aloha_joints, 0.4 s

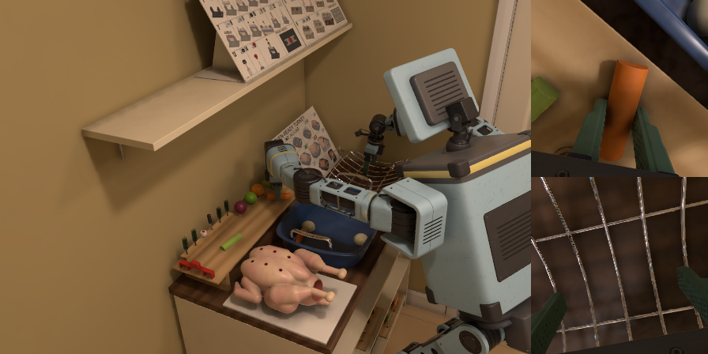R joints 124 20 -117 62 -71 66 7, 657 -169 87, 12 7 -99, 50 -86 0, 110. L joints 112 24 -87 41 -92 90 -108, 676 301 104, 0 -1 -100, -83 56 -1, 26. Torso joints 429. Base. Camera -703 1114 1097, 76 -42 -49, -52 -85 -7
[1.956, 0.427, -1.514, 0.720, -1.613, 1.568, -1.879, 0.24, 2.172, 0.352, -2.045, 1.088, -1.238, 1.153, 0.126, 1.00, 0.429, 0.000, 0.000, 0.000]

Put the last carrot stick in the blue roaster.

[1.998, 0.423, -1.506, 0.710, -1.605, 1.614, -1.884, 0.22, 2.171, 0.352, -2.045, 1.088, -1.238, 1.153, 0.125, 1.00, 0.429, 0.000, 0.000, 0.000]
